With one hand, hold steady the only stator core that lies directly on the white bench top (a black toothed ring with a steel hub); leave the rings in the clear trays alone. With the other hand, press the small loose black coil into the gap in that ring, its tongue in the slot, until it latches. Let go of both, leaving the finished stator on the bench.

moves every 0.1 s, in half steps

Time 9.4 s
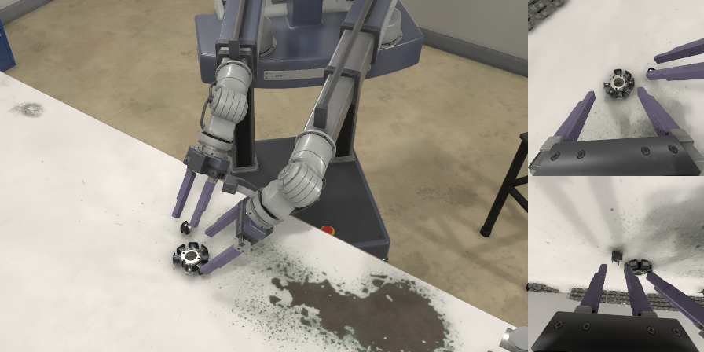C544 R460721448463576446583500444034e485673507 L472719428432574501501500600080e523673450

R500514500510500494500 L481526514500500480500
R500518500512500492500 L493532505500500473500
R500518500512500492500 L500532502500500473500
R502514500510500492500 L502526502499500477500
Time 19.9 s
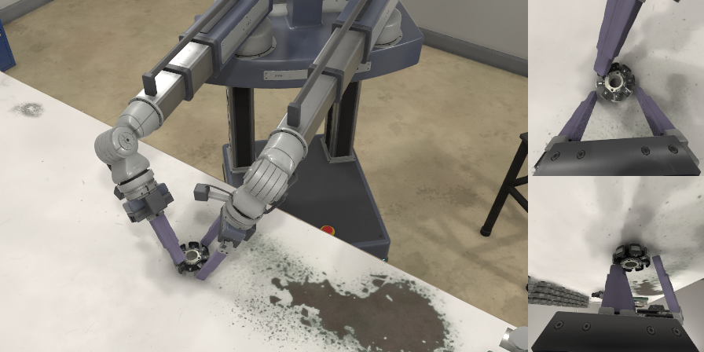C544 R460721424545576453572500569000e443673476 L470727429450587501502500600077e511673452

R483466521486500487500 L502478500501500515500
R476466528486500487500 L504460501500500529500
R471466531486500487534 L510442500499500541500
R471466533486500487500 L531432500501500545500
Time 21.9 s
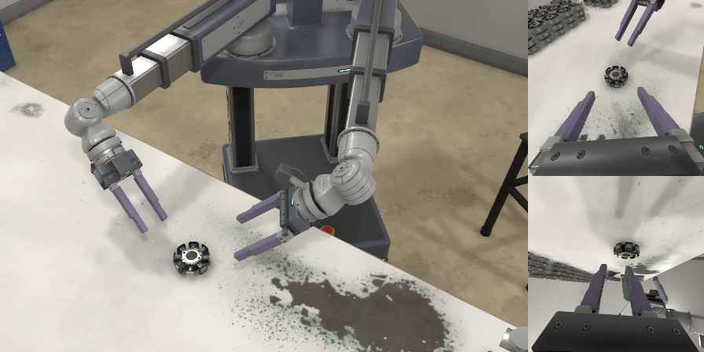C544 R448710436556559442572500569034e428673494 L488710429420560501502500600080e543673452

done
